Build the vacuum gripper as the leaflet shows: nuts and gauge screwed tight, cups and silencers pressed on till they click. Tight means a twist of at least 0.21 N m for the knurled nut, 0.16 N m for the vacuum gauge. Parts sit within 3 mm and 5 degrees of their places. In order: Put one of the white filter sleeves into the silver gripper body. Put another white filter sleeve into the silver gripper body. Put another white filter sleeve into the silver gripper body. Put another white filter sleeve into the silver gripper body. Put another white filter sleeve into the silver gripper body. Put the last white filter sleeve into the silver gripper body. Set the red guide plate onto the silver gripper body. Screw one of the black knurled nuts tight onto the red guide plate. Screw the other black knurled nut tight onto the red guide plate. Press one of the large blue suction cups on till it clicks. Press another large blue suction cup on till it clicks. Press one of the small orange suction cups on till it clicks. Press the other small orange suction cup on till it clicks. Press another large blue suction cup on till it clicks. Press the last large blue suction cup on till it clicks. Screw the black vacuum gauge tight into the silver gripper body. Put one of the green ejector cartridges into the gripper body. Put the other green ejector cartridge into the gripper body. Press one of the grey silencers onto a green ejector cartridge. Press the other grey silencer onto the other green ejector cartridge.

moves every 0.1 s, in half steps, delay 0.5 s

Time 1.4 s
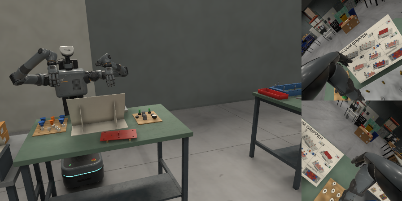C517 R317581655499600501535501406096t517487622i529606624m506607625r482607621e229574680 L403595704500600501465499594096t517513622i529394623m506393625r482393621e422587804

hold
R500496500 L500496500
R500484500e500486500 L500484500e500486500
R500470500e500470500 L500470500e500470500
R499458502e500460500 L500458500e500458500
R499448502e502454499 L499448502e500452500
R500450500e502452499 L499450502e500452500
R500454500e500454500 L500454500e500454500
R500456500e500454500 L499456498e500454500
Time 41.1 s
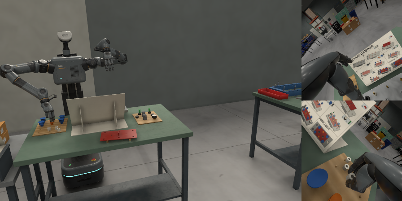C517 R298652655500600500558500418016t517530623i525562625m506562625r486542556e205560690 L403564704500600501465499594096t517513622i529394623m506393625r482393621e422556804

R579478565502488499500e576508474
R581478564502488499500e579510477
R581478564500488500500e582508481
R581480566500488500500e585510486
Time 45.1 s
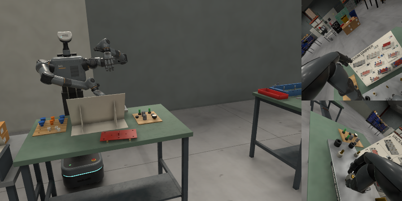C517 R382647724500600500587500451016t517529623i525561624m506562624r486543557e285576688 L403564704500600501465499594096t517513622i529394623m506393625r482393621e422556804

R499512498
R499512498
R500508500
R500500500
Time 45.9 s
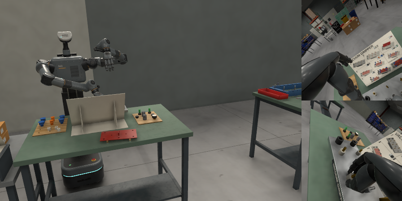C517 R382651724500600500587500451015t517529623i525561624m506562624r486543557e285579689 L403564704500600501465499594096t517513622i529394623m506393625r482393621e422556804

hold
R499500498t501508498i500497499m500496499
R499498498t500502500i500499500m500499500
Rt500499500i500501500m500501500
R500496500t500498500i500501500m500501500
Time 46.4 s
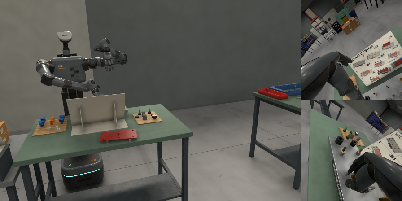C517 R382651724500600500587500451015t517529623i525561624m506562624r486543557e285578689 L403564704500600501465499594096t517513622i529394623m506393625r482393621e422556804

R500496500t500498500i500502500m500502500
R500496500t500498500i500503500m500503500
Rt500494500i501508500m500508500r500499502
R500494500t500492500i501510500m500510500r500499505
R500476500t500494500r500499505
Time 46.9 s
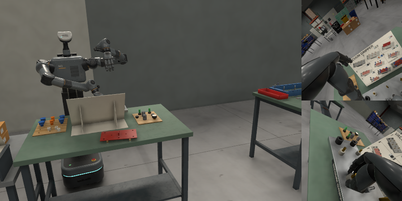C517 R382651724500600500587500451018t517528624i525562624m506563625r486543557e285578689 L403564704500600501465499594096t517513622i529394623m506393625r482393621e422556804

R496456499500502500500r500499505
R481446485500510500500r500499505
R463448465500520500500r500499504e468470476
R445468447500528500500i500501501r500499503
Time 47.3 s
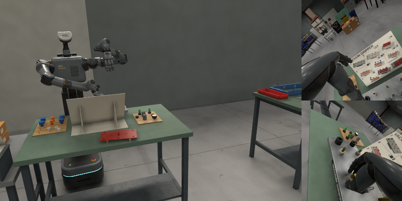C517 R382650724500600500587500451027t517524624i525567624m506568625r486543557e285578689 L403564704500600501465499594096t517513622i529394623m506393625r482393621e422556804

R432488436500534500500
R426500430500538500500
R426502430501538502500r500500501e438498480
R426504432501538502500e441494484
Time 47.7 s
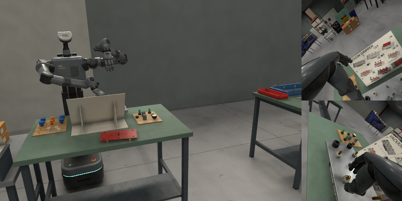C517 R380642722500600500585500448038t517519624i526573624m506574625r487541563e283575687 L403564704500600501465499594096t517513622i529394623m506393625r482393621e422556804

R428508431501538502500e438500487
R428514431500538500500e441506492
R426518430500538500500e440504494
R426522430501536502500e441508498
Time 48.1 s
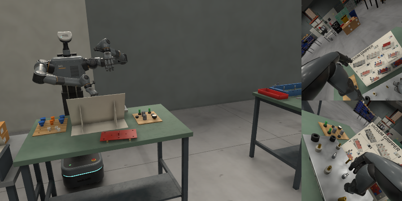C517 R365638707501600500568499427039t517519624i526575625m506574625r487540566e267573680 L403564704500600501465499594096t517513622i529394623m506393625r482393621e422556804

R426522432501536502500e442506500
R429520433498538501500e449504502
R428520431498538501500e451502504
R428522431500536500500e452502506
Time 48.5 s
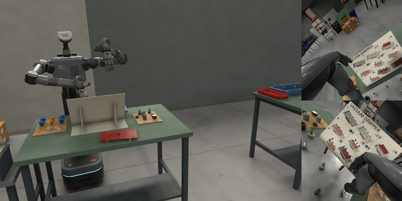C517 R351639694501600500548500412039t517519624i526574625m506574625r487540567e257573678 L403564704500600501465499594096t517513622i529394623m506393625r482393621e422556804

R428522431500536500500e454502507
R428520431500538500500e459500508
R428520431500538500500
R429522433501538502500
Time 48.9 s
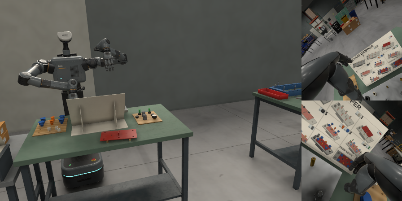C517 R335644679500600500522500402039t517519624i526574625m506574625r487540567e244574678 L403564704500600501465499594096t517513622i529394623m506393625r482393621e422556804

R431520433501536502500
R434518438500532500500e475498507
R440516444498530501500e481496506
R451516454498526501500e487498504
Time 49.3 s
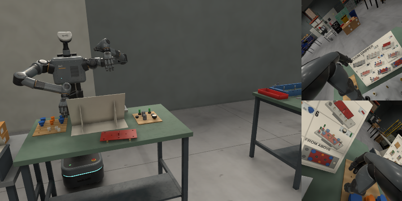C517 R320648664501600500494500400039t517519624i526574625m506574625r487540567e234574679 L403564704500600501465499594096t517513622i529394623m506393625r482393621e422556804

R459516460500522500500e489506505
R471518471500516500500e495508504
R480520483500510500500
R490514493
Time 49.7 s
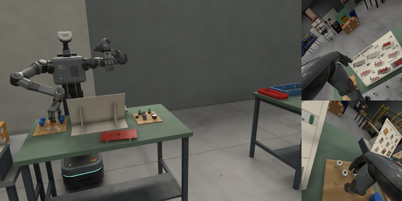C517 R303653648500600500465500406039t517519624i526574625m506574625r487540567e226575681 L403564704500600501465499594096t517513622i529394623m506393625r482393621e422556804

hold
hold
hold
R502514501
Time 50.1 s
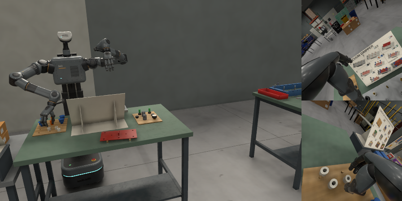C517 R296657640500600500451500413039t517519624i526574625m506574625r487540567e225576682 L403564704500600501465499594096t517513622i529394623m506393625r482393621e422556804

R503528503
R501530502
R500522500498500501500
R501514502
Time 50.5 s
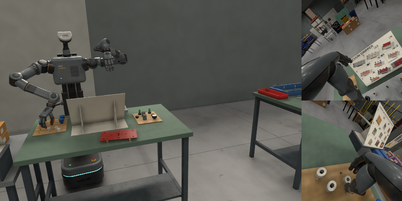C517 R295658639500600500451500413039t517519624i526574625m506574625r487540567e224576682 L403564704500600501465499594096t517513622i529394623m506393625r482393621e422556804

hold
hold
hold
R498498499t500506500i499493500m500494500
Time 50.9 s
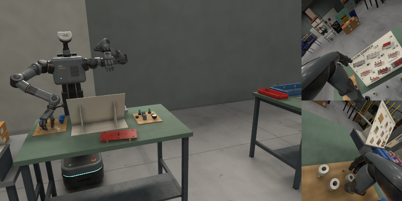C517 R295663640500600500451500413039t517519624i526574625m506574625r487540567e226579682 L403564704500600501465499594096t517513622i529394623m506393625r482393621e422556804

R497498497t500511500i499487500m500489500
Rt500512500i499486499m500488500
Rt500510500i499492499m500495500
R500500500t500503500i500496500m500495500
Rt501502499i500498499m500498499
Rt501506498i500495499m500496498r500500498
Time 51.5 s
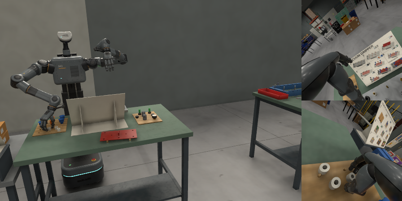C517 R295664640500600499451499413033t517522624i526571625m506572625r487540567e226580682 L403564704500600501465499594096t517513622i529394623m506393625r482393621e422556804

Rt501511496i500494497m500495497r500500497
Ri500495498
Rt501512497i499493498m500494498r500500497
Rr500500497
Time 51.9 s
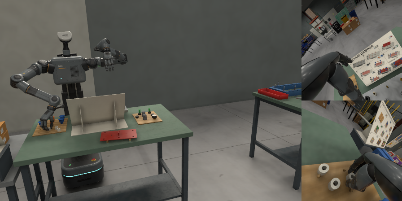C517 R295664640500600499451499413017t516529624i525562625m506564625r487540567e226580682 L403564704500600501465499594096t517513622i529394623m506393625r482393621e422556804

hold
Rr500500497
hold
hold
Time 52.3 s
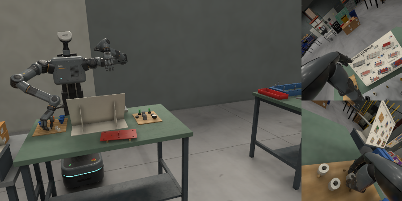C517 R295664640500600499451499413015t517530623i525561624m506563624r487540564e226580682 L403564704500600501465499594096t517513622i529394623m506393625r482393621e422556804

R502478501i500494498r500501497
R508454506500496500500e494474495
R528440519500488500500e502466491
R551436533500478500500e510474491
R569438543501470502500r500501499e518482491
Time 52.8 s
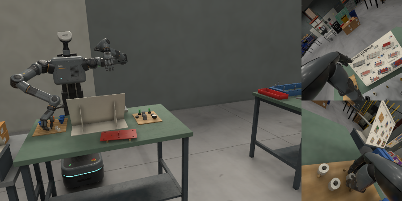C517 R295664640500600499451499413015t516530623i525560625m506562624r487540560e226580682 L403564704500600501465499594096t517513622i529394623m506393625r482393621e422556804

R578444548501464502500e528482488
R581446551502464499500e530478487
R581446551502464499500
R581444551500464500500
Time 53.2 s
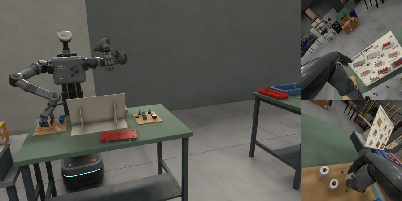C517 R299654642500600499456499410015t516530623i525560625m506562624r487541557e226574681 L403564704500600501465499594096t517513622i529394623m506393625r482393621e422556804

R580448552500464500500
R581466551500462500500e545486491
R583486551500462500500e552494493
R586498552502462499500e557500496
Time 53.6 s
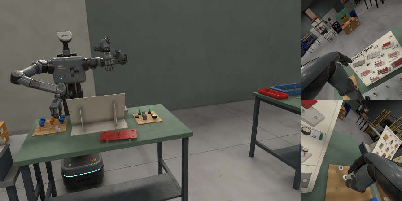C517 R316642653500600500481500402015t516530623i525560624m506562624r486542557e233570678 L403564704500600501465499594096t517513622i529394623m506393625r482393621e422556804

R584504553502462499500e560504499
R584506553500462500500e559506502
R584506553499462498500e557504504
R584506553499462498500
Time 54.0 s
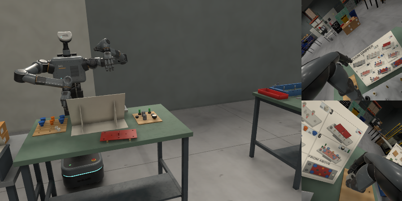C517 R331633663500600499505499400015t516530623i525560624m506562624r486542557e240568677 L403564704500600501465499594096t517513622i529394623m506393625r482393621e422556804

R584506553499462498500
R584506553501462498500
R583506551501464498500e559504516
R577506549499466498500e559498518
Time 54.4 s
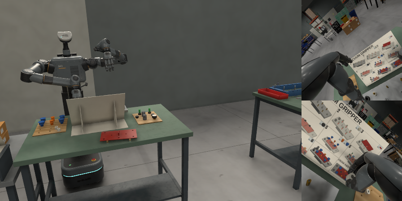C517 R350634675499600500534500406015t516530623i525560624m506562624r486542557e254568677 L403564704500600501465499594096t517513622i529394623m506393625r482393621e422556804

R569506545499468498500e551500519
R559504537500472500500e545500518
R550504529499478498500
R535510521501484498500
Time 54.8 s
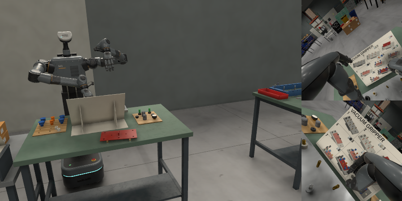C517 R368635686499600500559500419015t516530623i525560624m506562624r486542557e267570679 L403564704500600501465499594096t517513622i529394623m506393625r482393621e422556804

R523514514501488498500
R512510507
hold
hold
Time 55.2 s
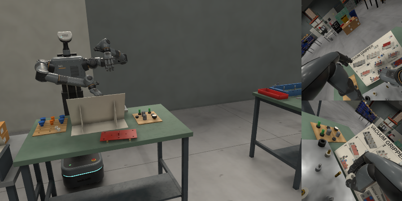C517 R385636697499600499578501438015t516530623i525560624m506562624r486542557e281570685 L403564704500600501465499594096t517513622i529394623m506393625r482393621e422556804

hold
hold
hold
R498504501
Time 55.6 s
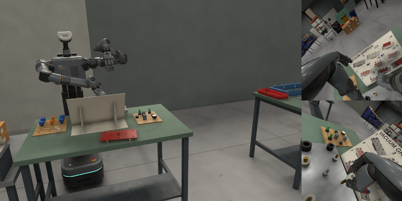C517 R389639700500600500582500443015t516530623i525560624m506562624r486542557e283571686 L403564704500600501465499594096t517513622i529394623m506393625r482393621e422556804

R496506501
R496508501
R498510501
R500512500
R500512500
R500510500
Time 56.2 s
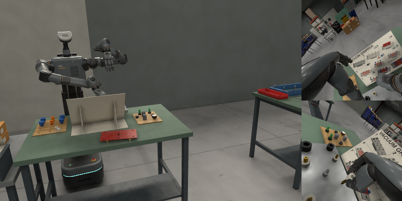C517 R389639700500600500582500443015t516530623i525560624m506562624r486542557e283572686 L403564704500600501465499594096t517513622i529394623m506393625r482393621e422556804

R500510500
R500510500
R500512500
R500512500
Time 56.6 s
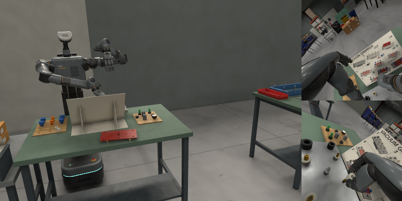C517 R389641700500600500582500443015t516530623i525560624m506562624r486542557e283573686 L403564704500600501465499594096t517513622i529394623m506393625r482393621e422556804

R500512500
R500510500
R498510501
R498510501
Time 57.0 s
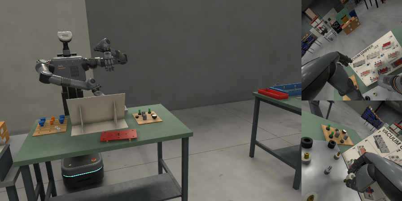C517 R389644700500600500582500443015t516530623i525560624m506562624r486542557e283575687 L403564704500600501465499594096t517513622i529394623m506393625r482393621e422556804

R500512500
R500512500
R500510500e507498502
R500510500
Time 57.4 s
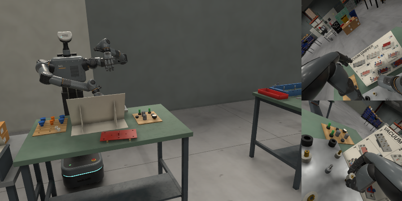C517 R389646700500600500582500443015t516530623i525560624m506562624r486542557e283576687 L403564704500600501465499594096t517513622i529394623m506393625r482393621e422556804

R500510500
R498512501
R499510498
R500506500
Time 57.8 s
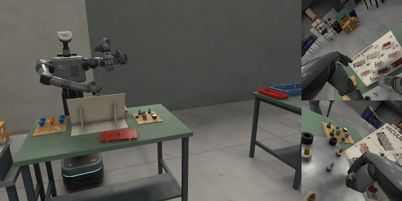C517 R389649700500600500582500443015t516530623i525560624m506562624r486542557e283577688 L403564704500600501465499594096t517513622i529394623m506393625r482393621e422556804

R500500500
hold
hold
R498500501
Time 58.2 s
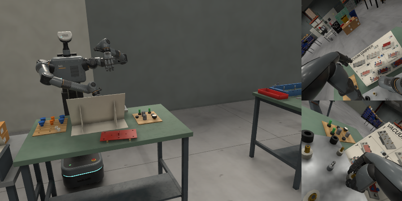C517 R389651700500600500582500443015t516530623i525560624m506562624r486542557e284578688 L403564704500600501465499594096t517513622i529394623m506393625r482393621e422556804

hold
hold
Rt501508498i500497499m500497499
R499498498t500502500i500499500m500499500
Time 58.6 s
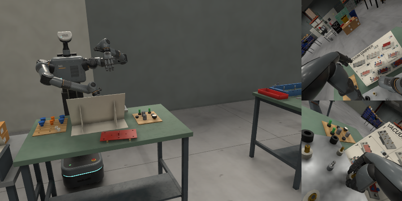C517 R389651700500600500582500443015t516530623i525560624m506562624r486542557e284578688 L403564704500600501465499594096t517513622i529394623m506393625r482393621e422556804

Rt500499500i500501500m500501500
R500496500t500498500i500501500m500501500
R500496500t500498500i500502500m500502500
R500496500t500498500i500503500m500503500
Rt500494500i501509500m500507500r500499502
R500494500t500492500i501511500m500509500r500499505
R500476500r500498506
